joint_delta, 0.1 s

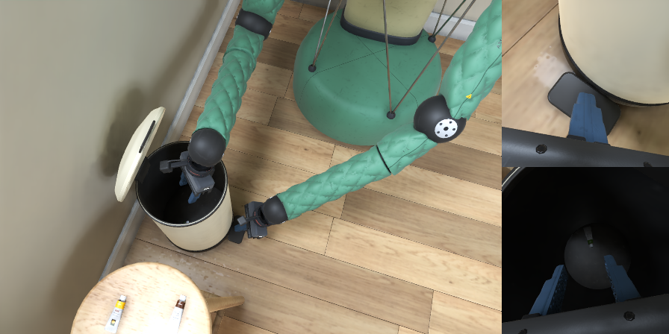R joints 6 16 -3 102 0 -91 48, 708 -409 312, 27 -27 -92, -70 -71 0, 48. L joints 37 -5 -83 40 59 -23 -23, 700 -273 31, 24 -54 -81, -91 -41 0, 0. Torso joints 366. Camera 1002 -130 1314, -38 -12 -92, -31 95 0

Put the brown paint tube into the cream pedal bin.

R522497495506495479499500 L499496500491504502494500
